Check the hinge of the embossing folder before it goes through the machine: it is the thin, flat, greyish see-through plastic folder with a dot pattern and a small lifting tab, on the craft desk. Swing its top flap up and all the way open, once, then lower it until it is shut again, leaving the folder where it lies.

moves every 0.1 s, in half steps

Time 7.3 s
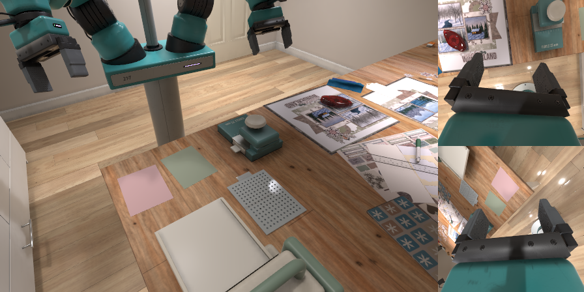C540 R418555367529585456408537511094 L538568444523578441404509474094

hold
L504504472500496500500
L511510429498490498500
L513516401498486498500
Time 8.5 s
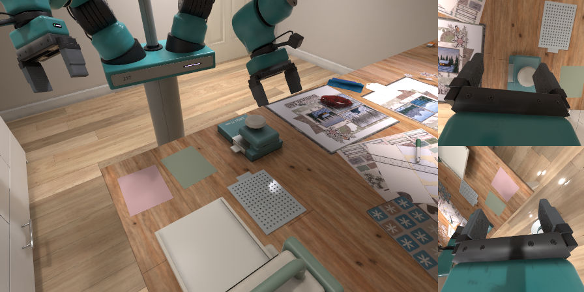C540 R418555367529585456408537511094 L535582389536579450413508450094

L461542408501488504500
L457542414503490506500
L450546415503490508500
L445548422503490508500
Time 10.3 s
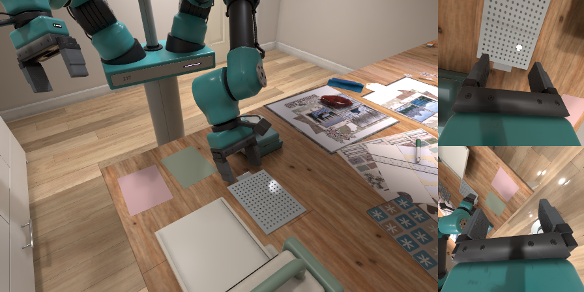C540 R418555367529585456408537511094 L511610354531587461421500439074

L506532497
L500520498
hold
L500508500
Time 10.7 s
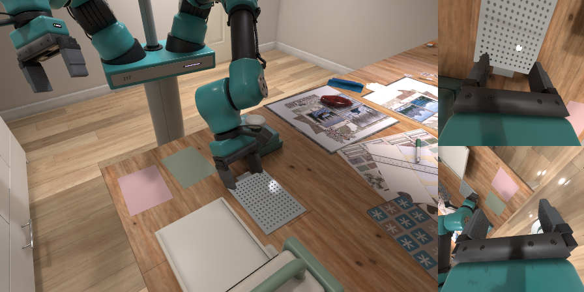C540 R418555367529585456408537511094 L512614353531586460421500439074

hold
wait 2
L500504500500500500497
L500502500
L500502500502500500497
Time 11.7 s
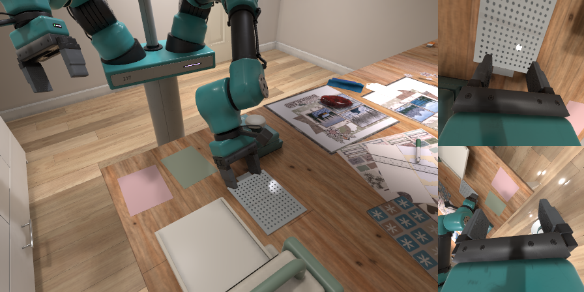C540 R418555367529585456408537511094 L512614353530587461421500439065

hold
L500500500500500500497
hold
L498500500500500500497
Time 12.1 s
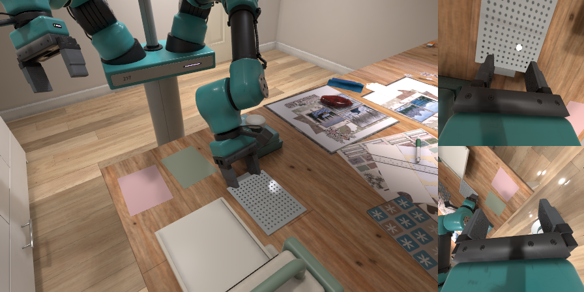C540 R418555367529585456408537511094 L512614353531587461421500438056

hold
L500500500500500500497
hold
L500500500500500500497
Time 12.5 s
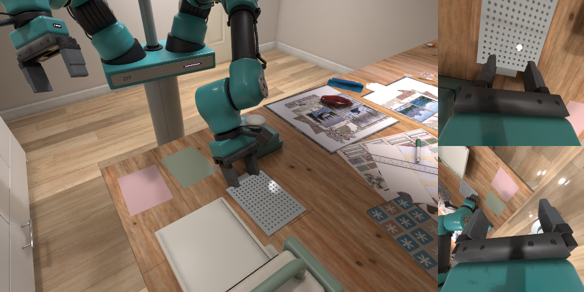C540 R418555367529585456408537511094 L512614353531587461421500438050

hold
L500500500500500500497
hold
L500500500500500500497
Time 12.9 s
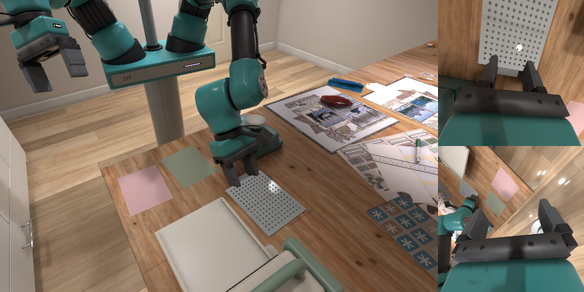C540 R418555367529585456408537511094 L512614353531587461421500438047

hold
L500500500498500500497
hold
L500500500500500500497
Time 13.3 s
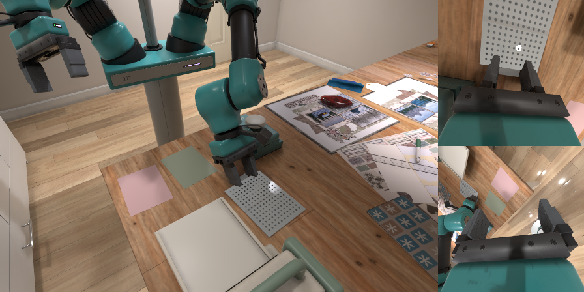C540 R418555367529585456408537511094 L512614353531586460421500439039

hold
L500500500500500500497
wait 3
R503502494500500498500
R506506485499498494500
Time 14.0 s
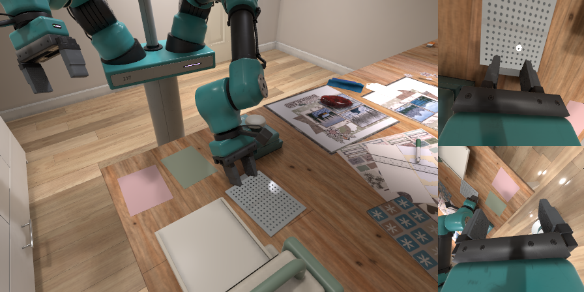C540 R418556366530585456408538511094 L512614353531587460421500439039

R511514473495496489500
R519520462496496485500
R524528457497492479500
R524534455499490476500
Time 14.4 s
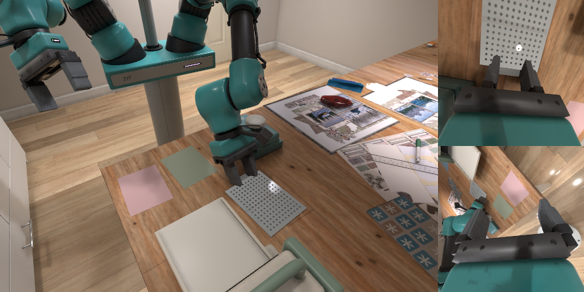C540 R423561357543579456413550505094 L512614354531587460421500439039

R521542458502488472500
R520548468508484471500
R516556482512482471500
R511562493516480472500
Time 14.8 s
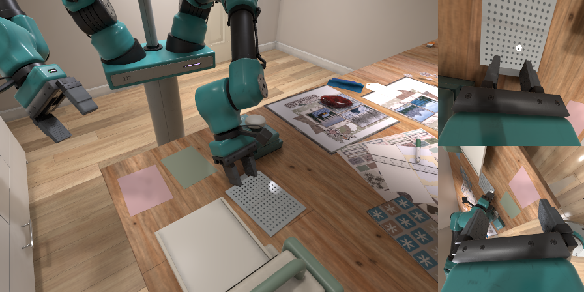C540 R427572352563570467425567500094 L512614353531587460421500439039

R505558505519482474500
R498558514523482479500
R493552521522482483500
R491544521518486486500
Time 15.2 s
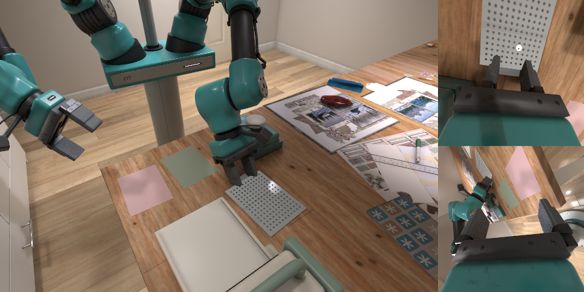C540 R426583354575564485435576502094 L512614353531587460421500439039

R492532517515490490500
R495518511509494495500
R497508506504498499500
hold
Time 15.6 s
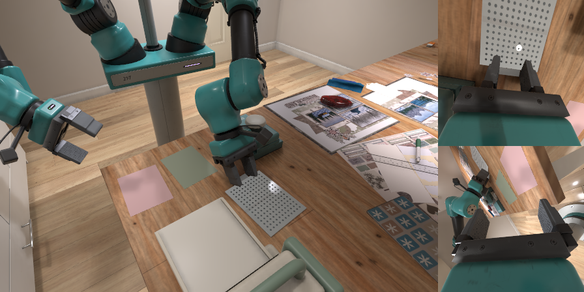C540 R425588357579562494439579505094 L512614353531587460421500439039

hold
R500500498500500500496 L484496498498496502496
L466490500494490501500
R498500500500500500496 L447490519492486501500
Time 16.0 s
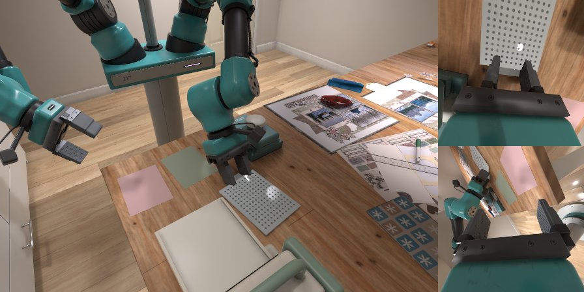C540 R425588357579562494439579505090 L508613353532586460423498436039

L438494542494484501500
R500500500500500500496 L435498554496486501500
L434500556496490499500
R500500500500500500496 L434500558
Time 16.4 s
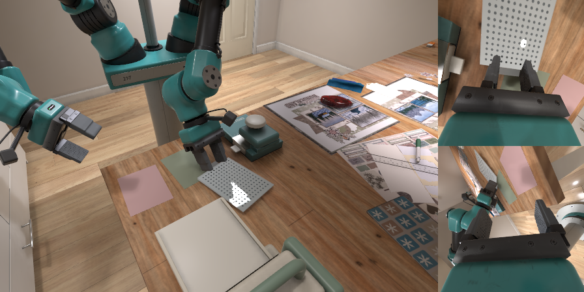C540 R425588357579562495439579505082 L494613364535584459430494429039

L438500559
R500500500500500500496 L438502561
L436500560
R500500500500500500496 L438500559502500500500
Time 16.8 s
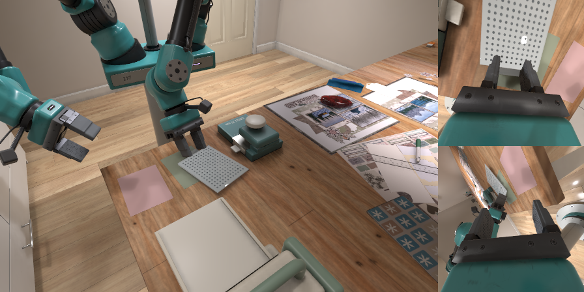C540 R425588357579561495439579505070 L479612379536584459430495428039

L438500559
R500500500500500500496 L450502546
L466502532502500500500
R500500500500500500496 L482506516508500503500
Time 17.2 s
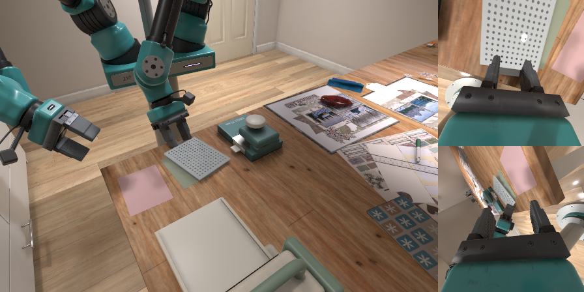C540 R425588357579561495439579505062 L469613388536585460430495428039

L494510503516500504500
R500500500500500500496 L500508498
L500502498504500501500
R500500500500500500496
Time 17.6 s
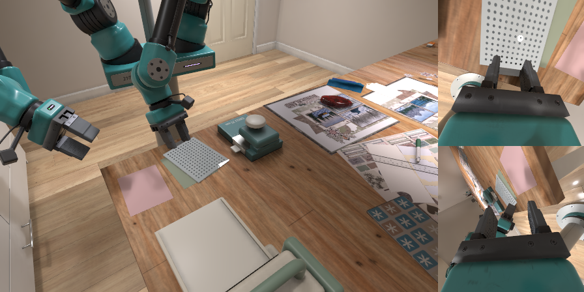C540 R425588357579561495439579505054 L469614388535588466431499428039

hold
R500500500500500500496
hold
R500500500500500500496
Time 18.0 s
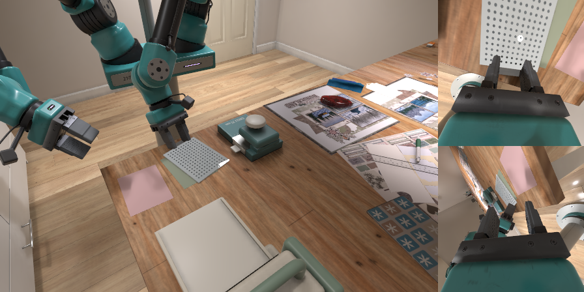C540 R425588357579561495439579505050 L469614388535587466431499428039

hold
R500500500500500500496 L500502500500500500510
hold
hold
hold
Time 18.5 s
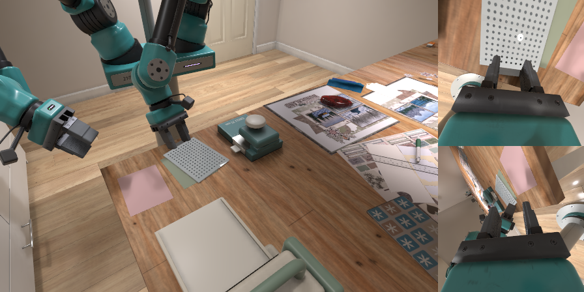C540 R425588357579561495439579505042 L469614388535587466431499428039

hold
hold
R500500500500500500497
R500500500500500500497
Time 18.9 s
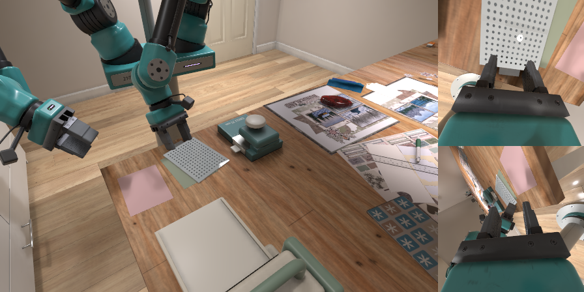C540 R425588357579561495439579505042 L469614388535587466431499428049

L500500502498500500500
L500500502493500491500
L498500502488500484500
L496504499489500489500
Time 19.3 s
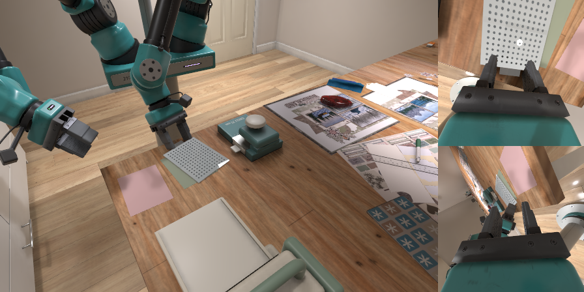C540 R425588357579561495439579505039 L469614388540583462430500428049

L498508500
hold
hold
hold
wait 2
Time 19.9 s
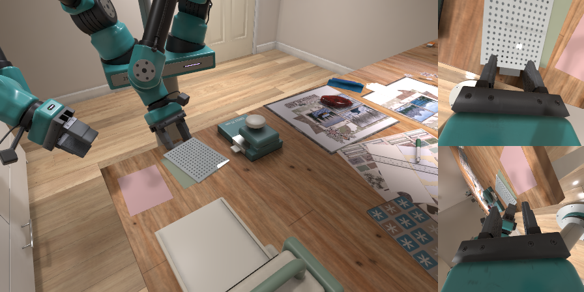C540 R425588357579561495439579505039 L469614388542582460430501428049

L498506500500500502497
L498504500500500502496
hold
L498504500498500502497
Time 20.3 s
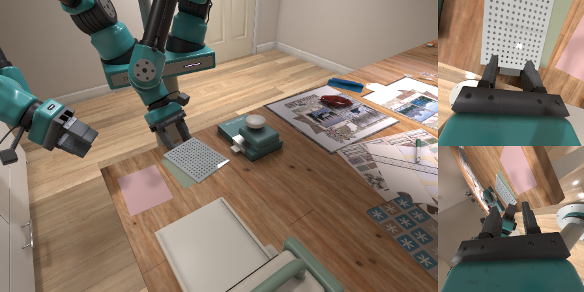C540 R425588357579561495439579505039 L469614388542582460430501428043

hold
L498504498500500502497
hold
L498504498500500502497
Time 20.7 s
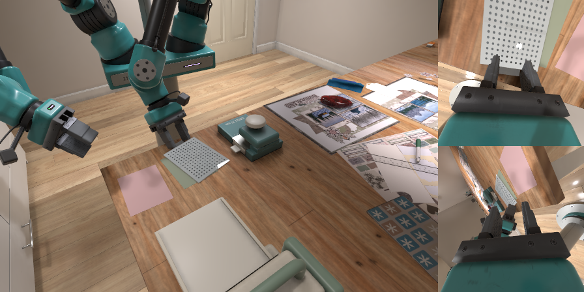C540 R425588357579561495439579505039 L469614389542582460430501428041

hold
hold
R500500498 L500494500
R500500498498500500500 L500482498498500500500
L501464496494500497500
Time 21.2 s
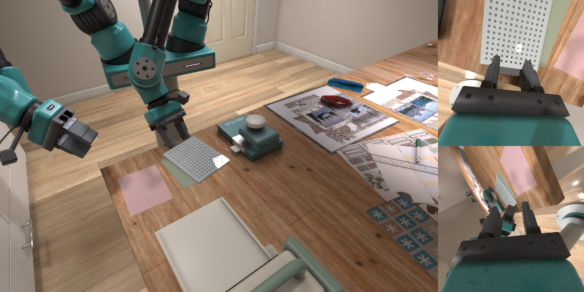C540 R425588357579561494439579505039 L468613388541582460430500428039

L502454496493500493500
L507444493491500491500
R502502502 L511436489491498491496
R510512519 L518432484491498491509
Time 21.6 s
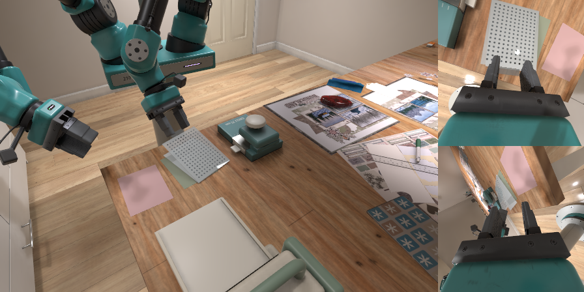C540 R425588357579561494439579504039 L470600387546577455431500428040

R521524539 L523436479493500493500
R535534555 L525444475505500505500
R548540563 L528454473520500519500
R558542564 L532460470525500527500
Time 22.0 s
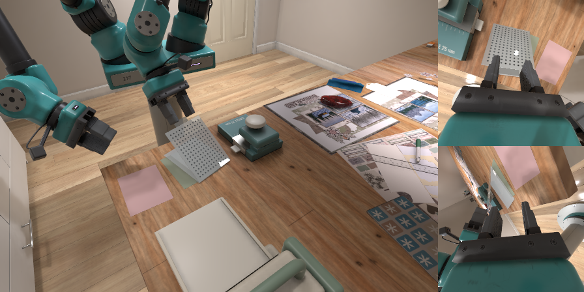C540 R433595368579561494439579504039 L475588382544580459431501428040

R565540557 L532466470524500529500
R577536548 L537470466526500530500
R582530535 L537474466527502528500
R588524521 L537480466525502527500
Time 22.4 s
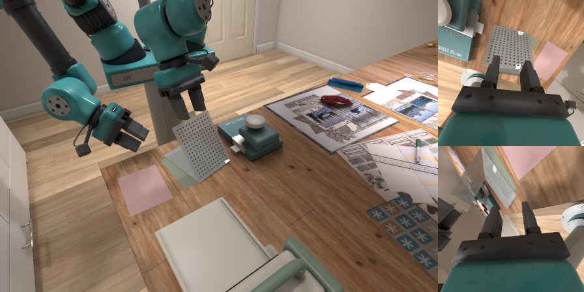C540 R449603378579561494439579504039 L483581375525594477431501428040

R588518509500500502500 L530486472523500525500
R585516501 L518492482514500516500
R575516496 L505498495503500506500
R563516494
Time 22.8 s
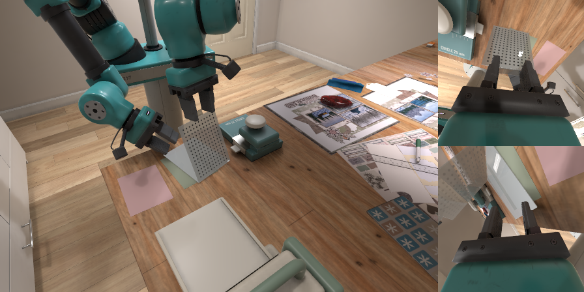C540 R467607379579562494438579504039 L487578371512598487430499428040

R553518497 L500502500500500500500
R529518498
R508516499
R500516500502500500503 L500498500
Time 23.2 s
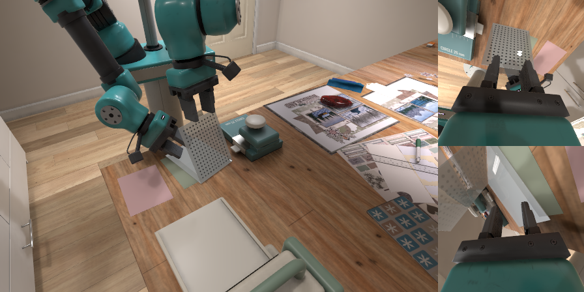C540 R474609378578562493438579504038 L487579371512598488430500428040

R502514502502498500503
R502514502
hold
hold
R502510502 L509496491
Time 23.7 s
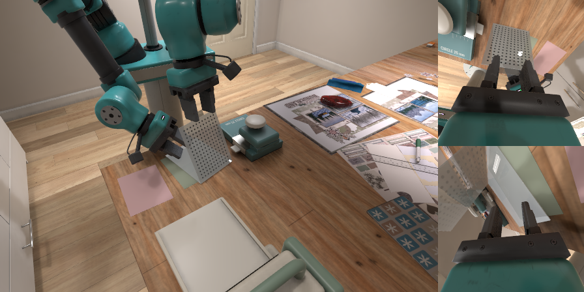C540 R474609378578562494438579504039 L487579371512598487430499428040

R502506502 L519492480498500498500
L528490473497500496500
L532492468497500496500
L539494463493498493500
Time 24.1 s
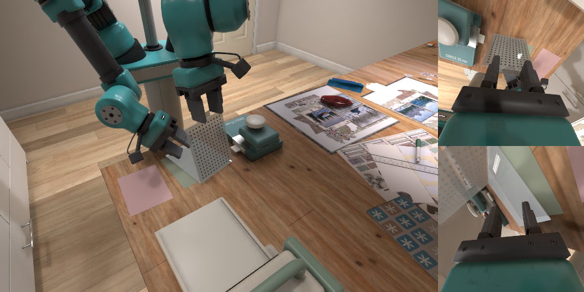C540 R474609378578562494438579504040 L491577366514598486430500428040

L546496457487500488500
L553502450484500484500
L555508447484500482500
L557518445482500480500
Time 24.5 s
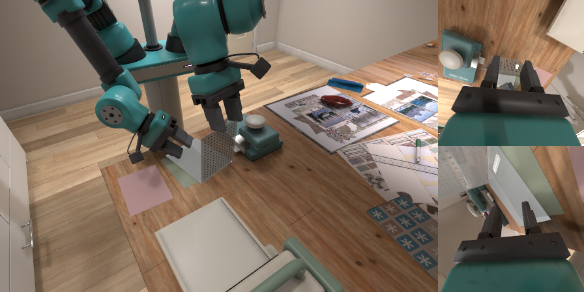C540 R474609378578562494438579504040 L503576355524594476431500428040

L557528445480500479500
L557542445480500479500
L555554449480500479500
L550566454479500477500
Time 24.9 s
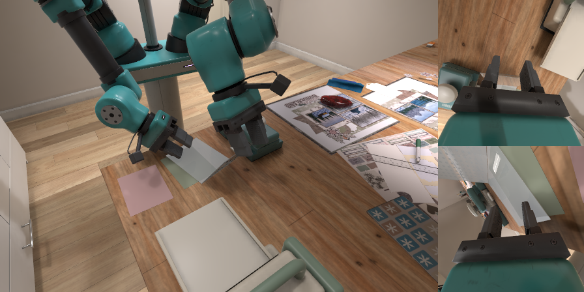C540 R474609378578562494438579504040 L514582344536586465431500428040

L541570461479500477500
L532574468480500479500
L523576475482500482500
L514570484484500484500
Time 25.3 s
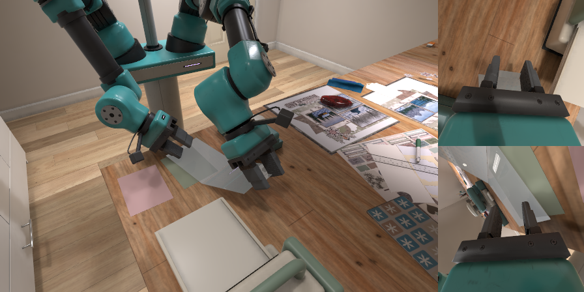C540 R474609378578562495438579504040 L524599335551571452431500428040

L507564491486500486500
R500508500 L501552496489500491500
L496540499493500493500
L494522501
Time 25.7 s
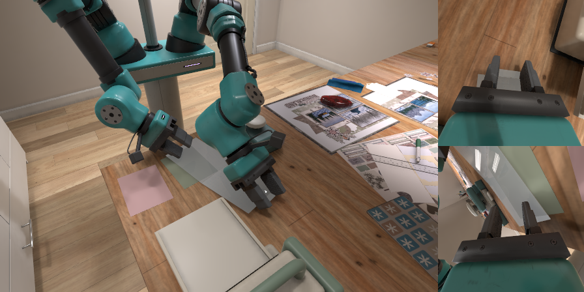C540 R474609378578562495438578504040 L526610334557562446431500428040

hold
L494502503500500502500
hold
hold
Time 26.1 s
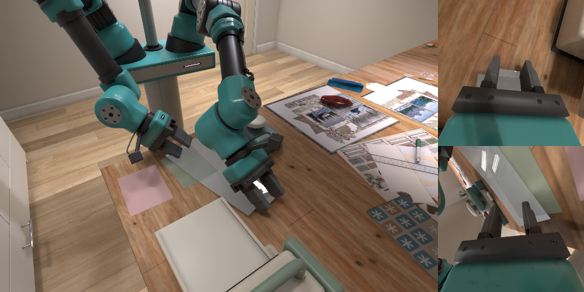C540 R474609378578562495438578504040 L525611334557561445431500428040

R504508499 L494484503503500504500
L491462507507500507500
L484440512509500509500
L480432516511500511500
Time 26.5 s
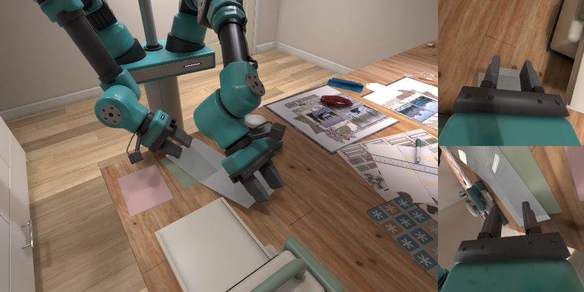C540 R474609378578562495438578504040 L524603335554565447431500428040

L475430521512500514500
L470434526512500514500
L466438532513500512500
L463444536513498512500
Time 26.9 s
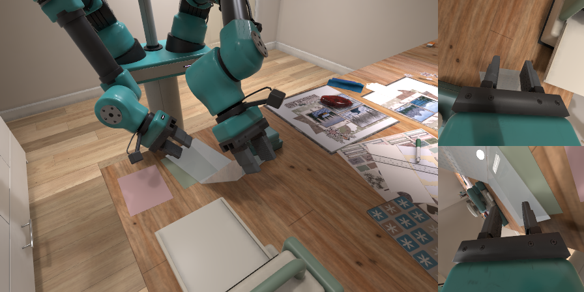C540 R474609378578562494438578504040 L518588341547575454430500428040

L458450541512498514500
L454454545514500516500
L452464546516500516500
L447472552518500518500
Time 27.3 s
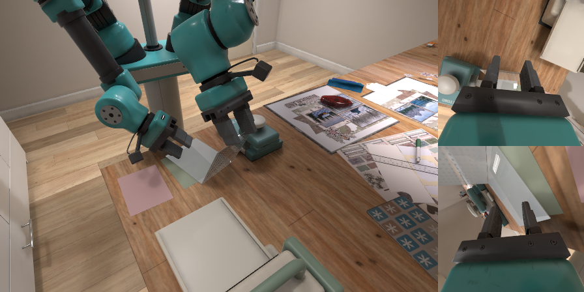C540 R474609378578562494438578504040 L509579349540583461430500428040

L445482553518500518500
L445492553518500518500
L443502555518498520500
R500506502 L445510553518498518500
